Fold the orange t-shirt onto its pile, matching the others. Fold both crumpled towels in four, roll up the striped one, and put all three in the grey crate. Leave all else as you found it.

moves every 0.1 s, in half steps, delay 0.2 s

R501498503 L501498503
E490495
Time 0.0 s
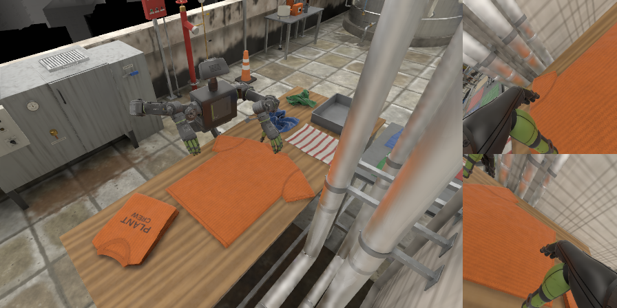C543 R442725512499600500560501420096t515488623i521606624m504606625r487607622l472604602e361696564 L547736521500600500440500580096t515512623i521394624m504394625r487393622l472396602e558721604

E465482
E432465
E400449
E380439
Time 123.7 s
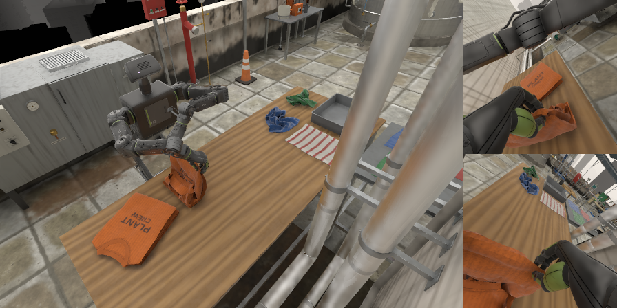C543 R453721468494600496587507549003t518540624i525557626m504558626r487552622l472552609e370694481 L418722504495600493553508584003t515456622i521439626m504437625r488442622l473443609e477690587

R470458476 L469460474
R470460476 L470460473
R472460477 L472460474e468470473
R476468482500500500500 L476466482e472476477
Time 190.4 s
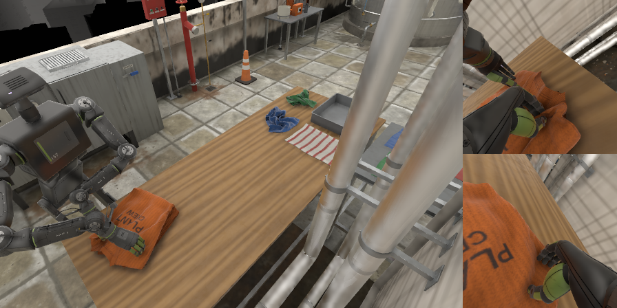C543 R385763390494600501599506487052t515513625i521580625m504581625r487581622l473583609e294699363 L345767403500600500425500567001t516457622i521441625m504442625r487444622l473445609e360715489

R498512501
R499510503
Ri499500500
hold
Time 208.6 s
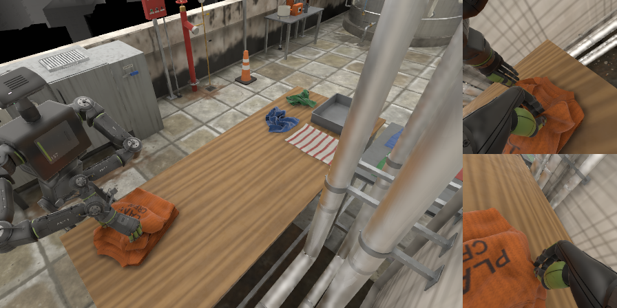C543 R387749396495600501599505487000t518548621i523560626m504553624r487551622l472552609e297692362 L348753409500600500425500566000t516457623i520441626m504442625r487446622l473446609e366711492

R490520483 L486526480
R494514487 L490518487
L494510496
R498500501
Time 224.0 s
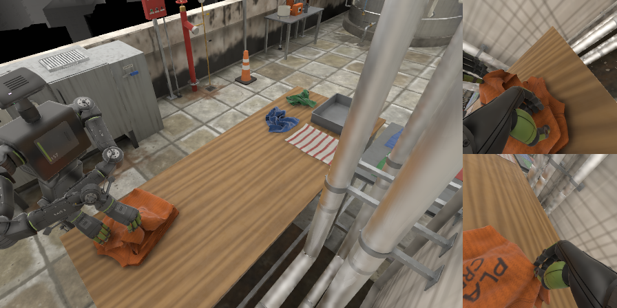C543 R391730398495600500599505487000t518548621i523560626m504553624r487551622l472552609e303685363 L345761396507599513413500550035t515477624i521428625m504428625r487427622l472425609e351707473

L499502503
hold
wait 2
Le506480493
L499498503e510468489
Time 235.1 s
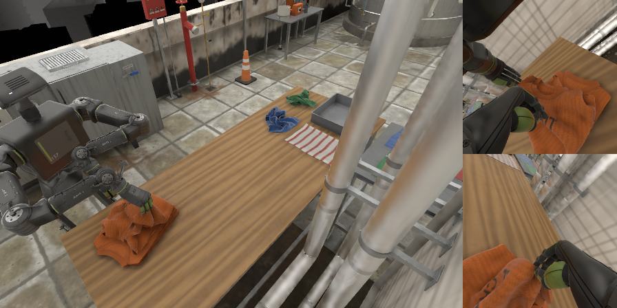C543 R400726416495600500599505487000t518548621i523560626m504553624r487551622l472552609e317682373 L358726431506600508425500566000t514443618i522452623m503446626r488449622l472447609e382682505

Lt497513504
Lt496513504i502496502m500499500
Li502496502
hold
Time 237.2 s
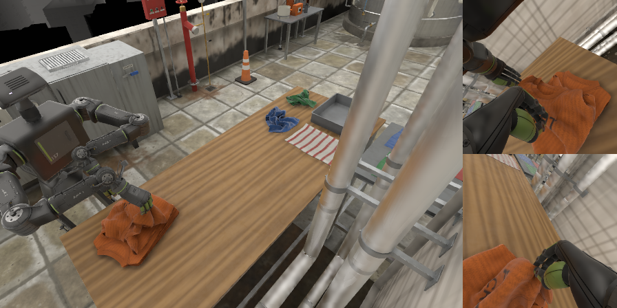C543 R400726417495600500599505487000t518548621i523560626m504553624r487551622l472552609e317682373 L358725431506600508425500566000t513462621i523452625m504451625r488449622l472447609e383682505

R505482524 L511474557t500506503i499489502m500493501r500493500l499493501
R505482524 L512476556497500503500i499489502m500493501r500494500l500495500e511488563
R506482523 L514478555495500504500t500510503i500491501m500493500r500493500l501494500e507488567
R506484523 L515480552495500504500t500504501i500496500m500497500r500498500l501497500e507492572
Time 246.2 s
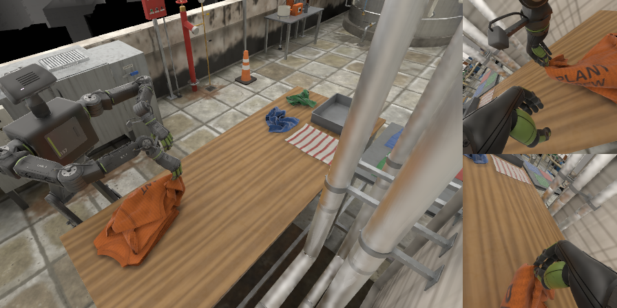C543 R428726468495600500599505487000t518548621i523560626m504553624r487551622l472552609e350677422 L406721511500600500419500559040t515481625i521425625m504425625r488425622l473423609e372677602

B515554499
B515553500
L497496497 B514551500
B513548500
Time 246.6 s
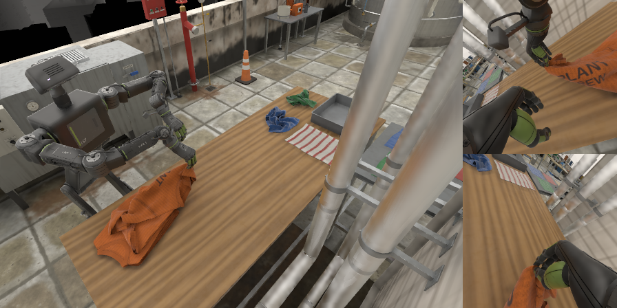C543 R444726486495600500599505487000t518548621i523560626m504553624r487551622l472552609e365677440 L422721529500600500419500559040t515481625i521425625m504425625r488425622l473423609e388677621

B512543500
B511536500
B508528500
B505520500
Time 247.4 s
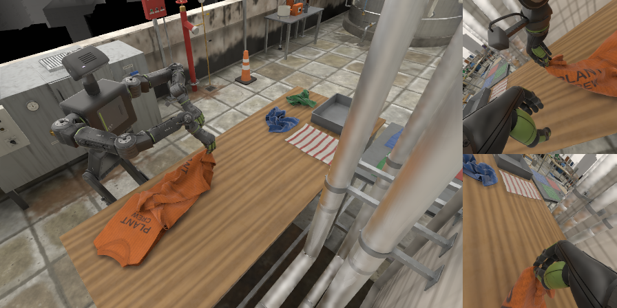C543 R462726509495600500599505487000t518548621i523560626m504553624r487551622l472552609e382677459 L440721551500600500419500559040t515481625i521425625m504425625r488425622l473423609e405677640

hold
hold
R499498503
hold
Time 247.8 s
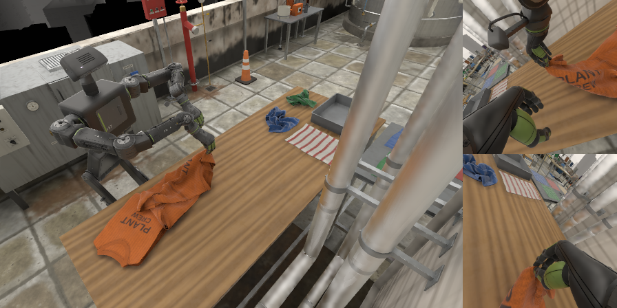C543 R462726508495600500599505487000t518548621i523560626m504553624r487551622l472552609e382677459 L440721550500600500419500559040t515481625i521425625m504425625r488425622l473423609e405677640

hold
hold
R496506500 L497498499
R496518500
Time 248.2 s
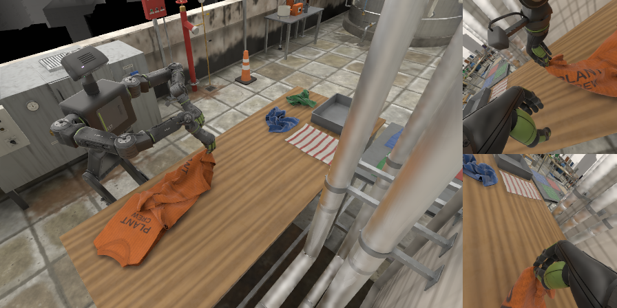C543 R462726508495600500599505487000t518548621i523560626m504553624r487551622l472552609e382677459 L440721551500600500419500559040t515481625i521425625m504425625r488425622l473423609e405677640

R496532500
R495538498
R495542498
R495542498
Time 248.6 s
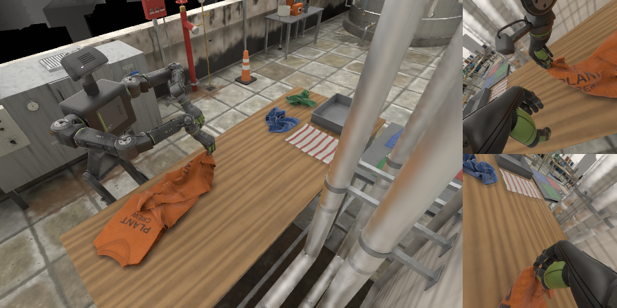C543 R462731508495600500599505487000t518548621i523560626m504553624r487551622l472552609e382681460 L440721551500600500419500559040t515481625i521425625m504425625r488425622l473423609e405677640

R495542498
R495542498
R493542499
R493542499
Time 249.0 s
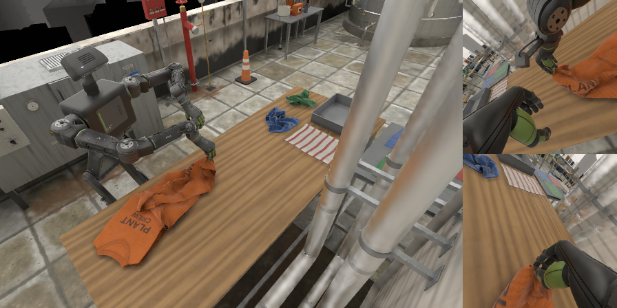C543 R462740508495600500599505487000t518548621i523560626m504553624r487551622l472552609e381685460 L440721551500600500419500559040t515481625i521425625m504425625r488425622l473423609e405677640

R495542498e501518511
R495542498e497516508
R495532498
R496522500
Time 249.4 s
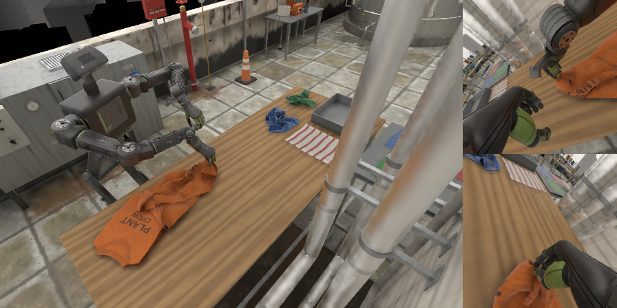C543 R461751508495600500599505487000t518548621i523560626m504553624r487551622l472552609e380691461 L440721551500600500419500559040t515481625i521425625m504425625r488425622l473423609e405677640

R497510499
R497502499
hold
hold
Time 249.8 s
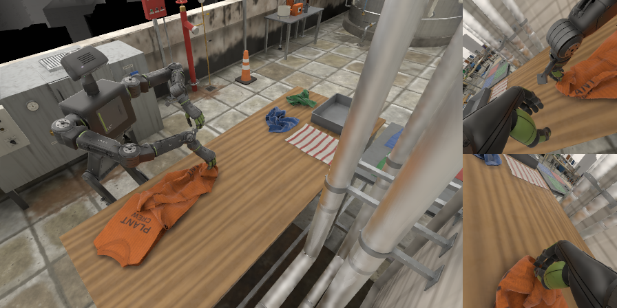C543 R461756508495600501599505487000t518548621i523560626m504553624r487551622l472552609e380693462 L440721551500600500419500559040t515481625i521425625m504425625r488425622l473423609e405677640

hold
B501503499
B502508497
B503514494
B504520492
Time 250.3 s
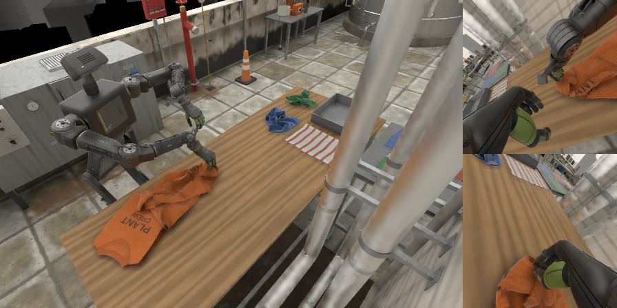C543 R461756508495600501599505487000t518548621i523560626m504553624r487551622l472552609e381693463 L441721551500600500419500559040t515481625i521425625m504425625r488425622l473423609e406677641

B505526490
B506531488
B507536486
B508541484
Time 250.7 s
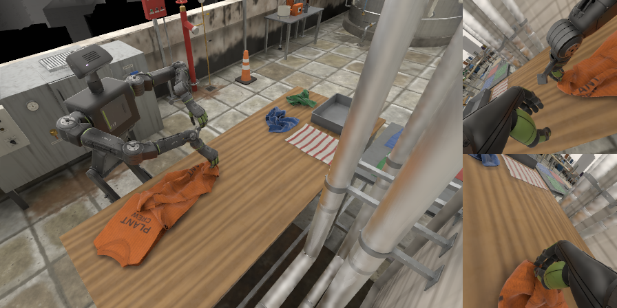C543 R466756512495600501599505484000t518548621i523560626m504553624r487551622l472552609e385693470 L447721556500600500421500561040t515481625i521425625m504425625r488425622l473423609e416677647

B509545482
B510548481
B511551480
B512553479
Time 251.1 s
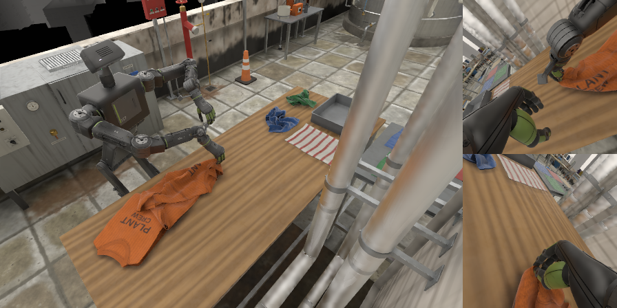C543 R476756520495600501598505479000t518548621i523560626m504553624r487551622l472552609e393693482 L459721565500600500424500565040t515481625i521425625m504425625r488425622l473423609e433677658

B512556477
B512558477
B512559477
B513558477
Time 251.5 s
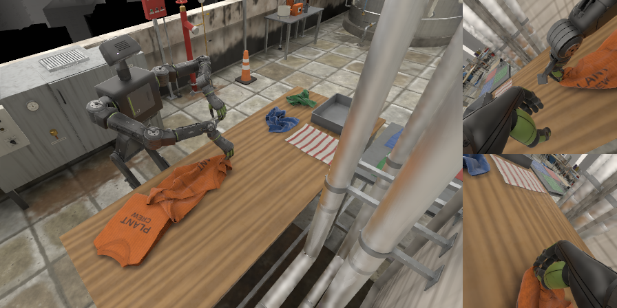C543 R489756529495600501596505473000t518548621i523560626m504553624r487551622l472552609e404693497 L476721574500600500428500570040t515481625i521425625m504425625r488425622l473423609e457677670

B513559476
B512558477
B512556477
B512554478
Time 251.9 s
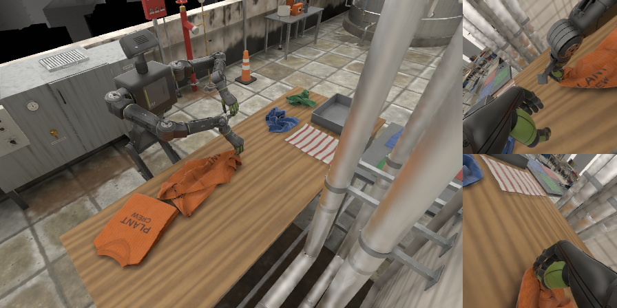C543 R503756537495600502594505467000t518548621i523560626m504553624r487551622l472552609e414693508 L492721583500600500433500574040t515481625i521425625m504425625r488425622l473423609e476677678

B511552479
B510550481
B509546482
B509542484
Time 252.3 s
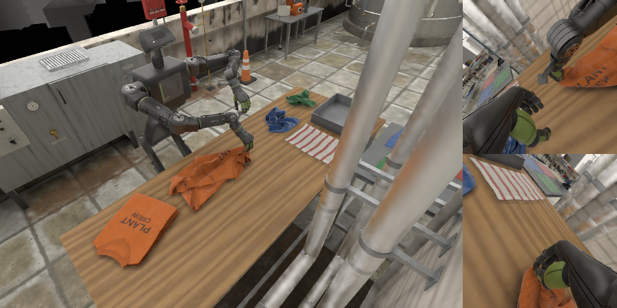C543 R519756545495600502591505460000t518548621i523560626m504553624r487551622l472552609e430693524 L512721592500600500439500579040t515481625i521425625m504425625r488425622l473423609e505677688

B508537485
B507532487
B505527489
B504522491
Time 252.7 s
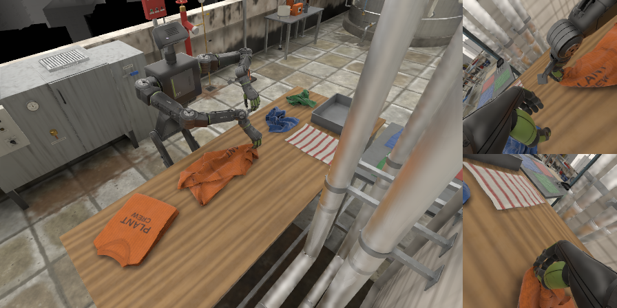C543 R530756550495600502589505455000t518548621i523560626m504553624r487551622l472552609e440693533 L526721597499600500443500582040t515481625i521425625m504425625r488425622l473423609e523677693

B503516493
B502511496
hold
hold
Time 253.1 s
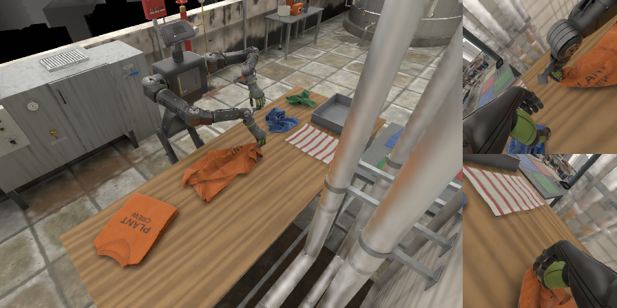C543 R536756552495600502588505453000t518548621i523560626m504553624r487551622l472552609e444693536 L532721599500600500445500583040t515481625i521425625m504425625r488425622l473423609e531677695

hold
hold
hold
hold
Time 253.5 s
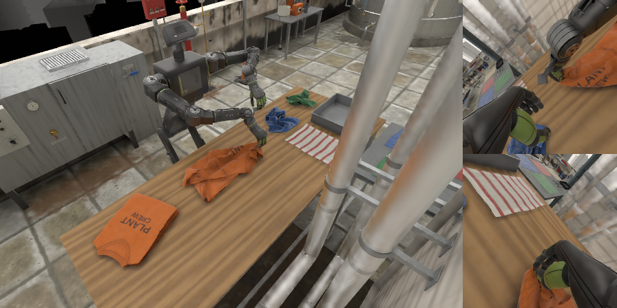C543 R536756551495600502588505453000t518548621i523560626m504553624r487551622l472552609e444693537 L532721599500600500445500583040t515481625i521425625m504425625r488425622l473423609e531677695

hold
R497508500
R499520501
R500526503
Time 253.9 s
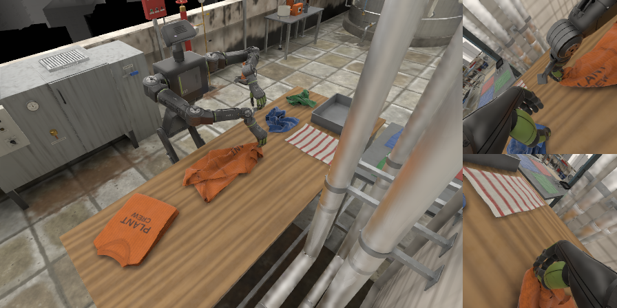C543 R536756552495600502588505453000t518548621i523560626m504553624r487551622l472552609e444693537 L533721599499600500445500583040t515481625i521425625m504425625r488425622l473423609e530677695

R500524503
R500514503
hold
hold
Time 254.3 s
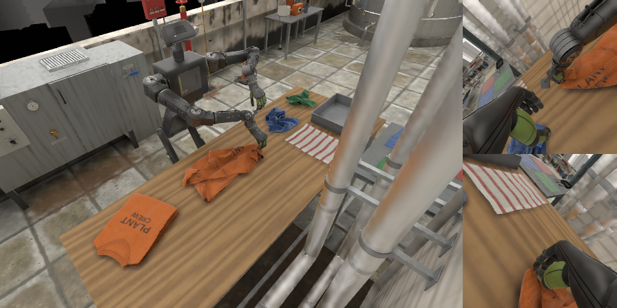C543 R537761552495600503588505453000t518548621i523560626m504553624r487551622l472552609e445696539 L532721599500600500445500583040t515481625i521425625m504425625r488425622l473423609e531677695

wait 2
Rt501519490m501495498
Rt500509495i498488495m501501499r500506501l499506501
Rt498488502i498503499m500512501r500511500l499514501
Rt497473503i498513499m500515501r500522501l500521500
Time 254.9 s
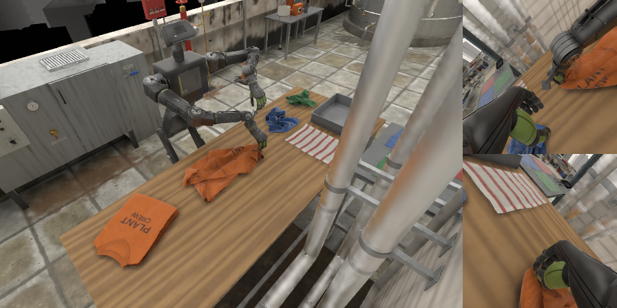C543 R537762552495600502588505453000t518548621i523560626m504553624r487551622l472552609e445696540 L532721599500600500445500583040t515481625i521425625m504425625r488425622l473423609e531677695

Rt498470504i499515500m500519502r501517500
Rt499481502m500512501r501511499
Rt500493500i500504500r500504499l501505499
hold
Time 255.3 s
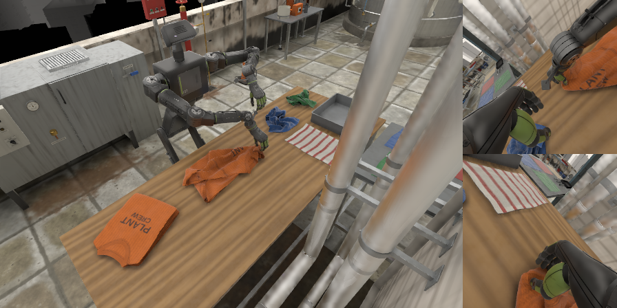C543 R537762552495600502588505453038t515520625i521574626m504573625r488573622l472574610e445696540 L532721599500600500445500583040t515481625i521425625m504425625r488425622l473423609e531677695

hold
hold
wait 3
R497482500
R497466500
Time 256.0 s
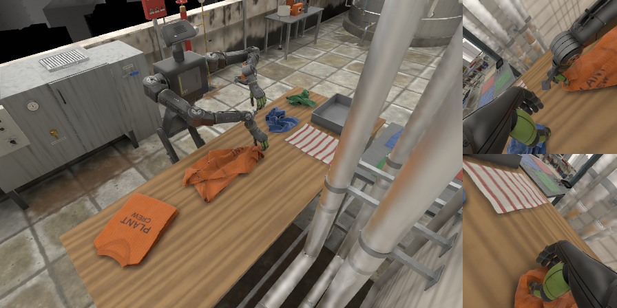C543 R537762552495600502588505453040t515519624i521574625m504575625r487575622l473577609e445696540 L532721599500600500445500583040t515481625i521425625m504425625r488425622l473423609e531677695

R497448500
R497440500
R496446499
R496460499e501476493
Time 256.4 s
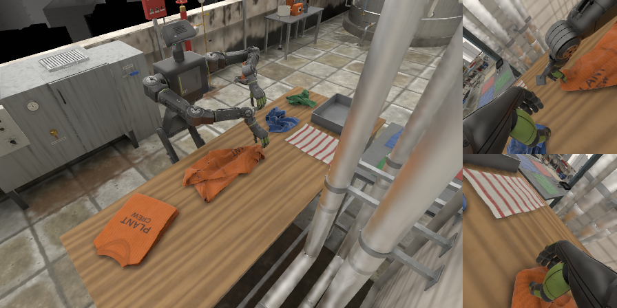C543 R537754553495600502588505453040t515519624i521574625m504575625r487575622l473577609e445693538 L532721599500600500445500583040t515481625i521425625m504425625r488425622l473423609e531677695

R491468497500502500500
R489470494
R487470490499502499500
R483472486
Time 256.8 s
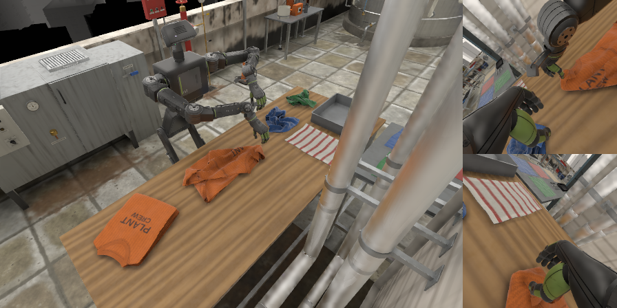C543 R536746552495600502588505452040t515519624i521574625m504575625r487575622l473577609e445688535 L532721599500600500445500583040t515481625i521425625m504425625r488425622l473423609e531677695

R480474483501502499500
R477476480501502499500
R473476479
R469476475499502499500
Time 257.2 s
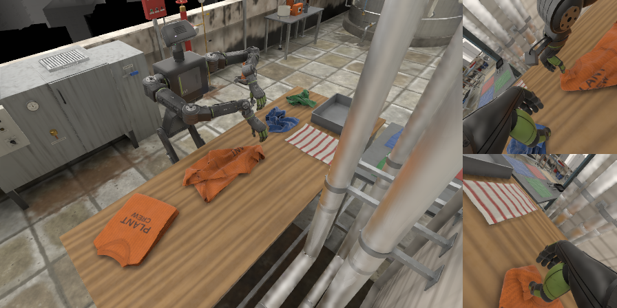C543 R533740549497600502587504451040t515519624i521574625m504575625r487575622l473577609e442686531 L532721599500600500445500583040t515481625i521425625m504425625r488425622l473423609e531677695

R467476471
R464478468500502500500e474484472
R460480466
R457480464500502500500
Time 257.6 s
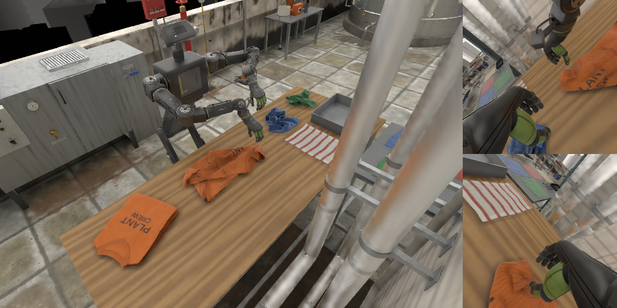C543 R526735542497600501586503450040t515519624i521574625m504575625r487575622l473577609e434683523 L532721599500600500445500583040t515481625i521425625m504425625r488425622l473423609e530677695

R454482461
R452484458500502500500
R449484455
R446484452499502499500
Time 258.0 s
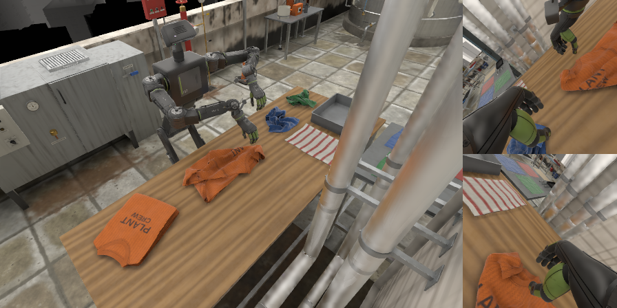C543 R518732534498600501586503449040t515519624i521574625m504575625r487575622l473577609e427681517 L532721599500600500445500583040t515481625i521425625m504425625r488425622l473423609e530677695

R443486447e443488469
R440488447500502500500
R437486444
R435488441501502499500
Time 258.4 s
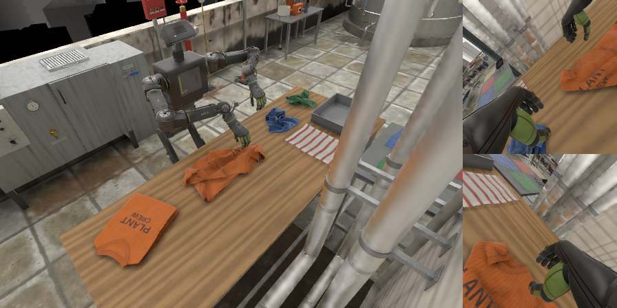C543 R505729522498600500585502447040t515519624i521574625m504575625r487575622l473577609e411679508 L532721599500600500445500583040t515481625i521425625m504425625r488425622l473423609e530677695

R432490438
R429492435500502500500e426492484
R427492434e425490488
R425492431499502499500e421496492
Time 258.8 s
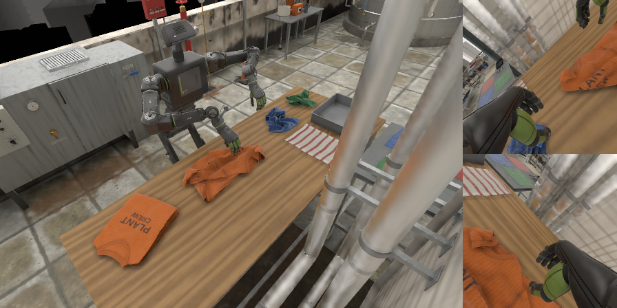C543 R490727508499600501584501446040t515519624i521574625m504575625r487575622l473577609e395679504 L532721599500600500445500583040t515481625i521425625m504425625r488425622l473423609e530677696

R422494428e419496496
R423498430e424494501
R435496441500502500500 L497496500
R453496456
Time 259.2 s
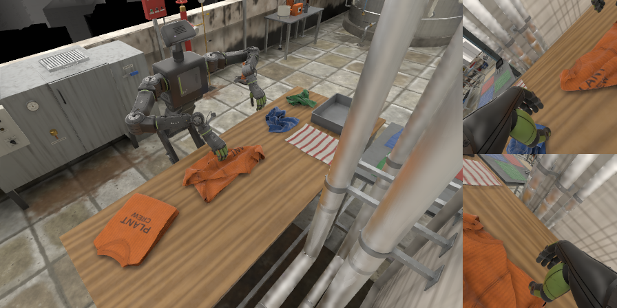C543 R474726493500600500584500446040t515519624i521574625m504575625r487575622l473577609e377677503 L532721599500600500445500583040t515481625i521425625m504425625r488425622l473423609e530677696

R476498479
R491498494
hold
hold
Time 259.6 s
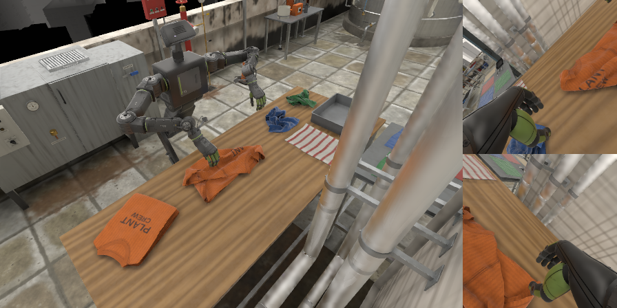C543 R468726487500600500584500445040t515519624i521574625m504575625r487575622l473577609e371677503 L532721599500600500445500583040t515481625i521425625m504425625r488425622l473423609e530677695

E499500
E487500
E471500
E462500
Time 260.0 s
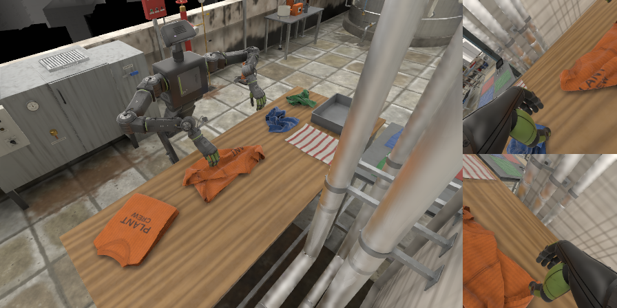C543 R468726487499600500584500445040t515519624i521574625m504575625r487575622l473577609e371677503 L532721599500600500445500583040t515481625i521425625m504425625r488425622l473423609e530677695

E470500
hold
hold
hold
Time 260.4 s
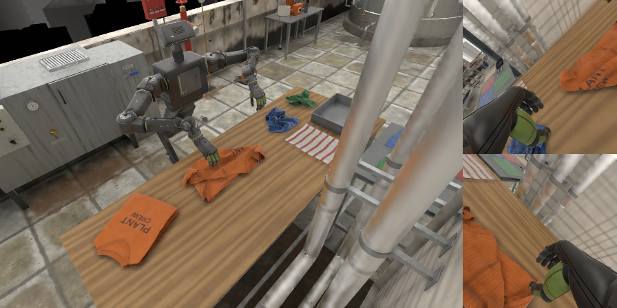C543 R468726487499600500584500445040t515519624i521574625m504575625r487575622l473577609e371677503 L532721599500600500445500583040t515481625i521425625m504425625r488425622l473423609e530677695

hold
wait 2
R509504504 L502506487
R521512508498498499500r500501500 L510514470500502500500t500501500
R537518510500496500500 L518522451500504500500
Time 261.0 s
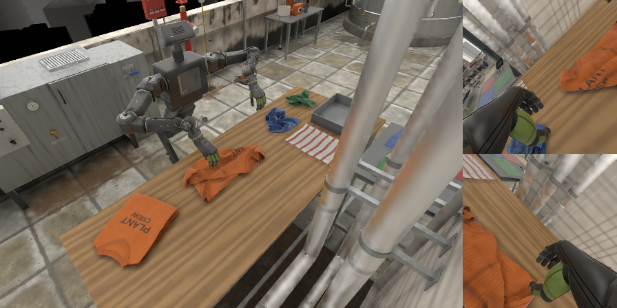C543 R468726487499600500584500445040t515519624i521574625m504575625r487575622l473577609e371677503 L532721599500600500445500583040t515481625i521425625m504425625r488425622l473423609e530677695

R546522511500496500500t500499500i500501500m500501500l500501500 L523528438500504500500i500499500m500499500r500499500l500499500
R548526515500496500500 L524532433500504500500
R548526515498496499500t500499500r500501500 L523532435498504499500t500501500r500499500
R548522515498496499500 L523530435498504499500
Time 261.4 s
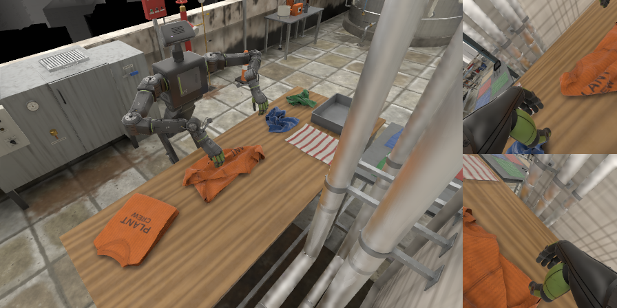C543 R477730489499600500585501447041t515519624i521575625m504575626r487575622l473578609e381680503 L537727587499600501447499585041t515481625i521425625m504425625r488425622l473422609e535682682

R547522517500496500500t500499500i500501500l500501500 L523530435498504499500i500499500m500499500r500499500l500499500
R548524515500496500500 L523532435498504499500e507518436
R549524514498496499500t500499500m500501500r500501500 L524532433498504499500t500501500r500499500e504516436
R549524514498496499500 L524530433500504497500e501518434
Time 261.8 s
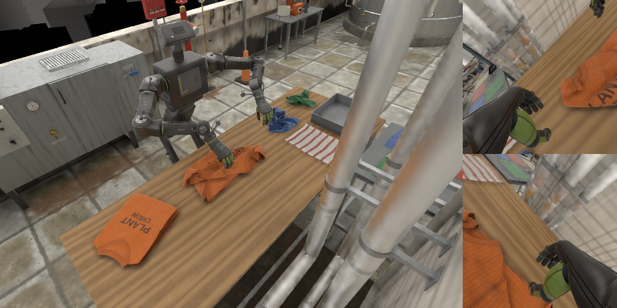C543 R487735492499600500586501449042t515518624i521576625m504576626r487576622l473578609e389682503 L542733574499600500450499586043t515482625i521424625m504424625r488424622l473422609e537686672

R547524514501496498500 L521530436500504497500e498516434
R538518513501496498500 L518524449498504499500
R525510510 L511514464
R511504505498498499500 L505506484
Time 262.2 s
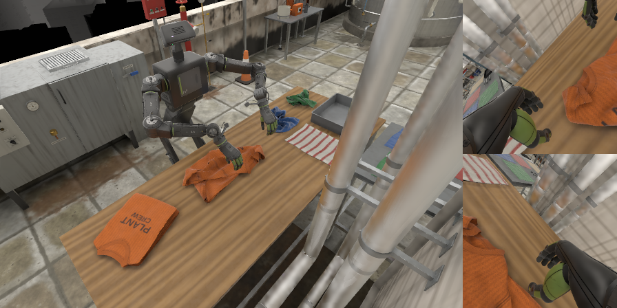C543 R499742495500600501588501453044t515518624i521576625m504577626r487577621l473579609e402686506 L548742558500600501453500588044t515483624i521424625m504424625r488423622l473421609e538690655

R500500503 L500500497
hold
hold
R499498502
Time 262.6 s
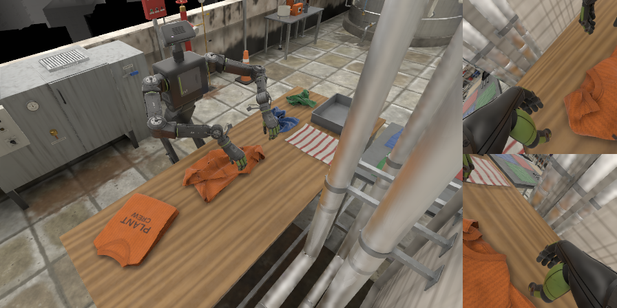C543 R502743496500600500589500454044t515518624i521576625m504577626r487577621l473579609e403687507 L549743554500600500453500588044t515483624i521424625m504424625r488423622l473421609e537690653

hold
L500498500
R499498502
hold
hold
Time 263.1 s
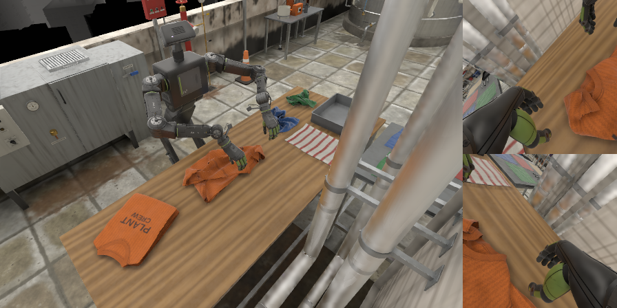C543 R502743496500600500589500454044t515518624i521576625m504577626r487577621l473579609e403687507 L550744554500600500453500588044t515483624i521424625m504424625r488423622l473421609e537690653

hold
R501498508500494500500t500499500i500501500l500501500 L492498501500498500500t500501500i500499500m500499500r500499500l500499500
R508498516500484500500m500501500r500501500e509492501 L487498501500496500500t500502500i500498500m500498500r500498500l500498500
R514502522500476500500e515494503 L481502499500494500500l500498500
R516504526500470500500t500499500i500501500l500501500 L475504497500494500500t501503500i500498500m500498500r500498500l500498500
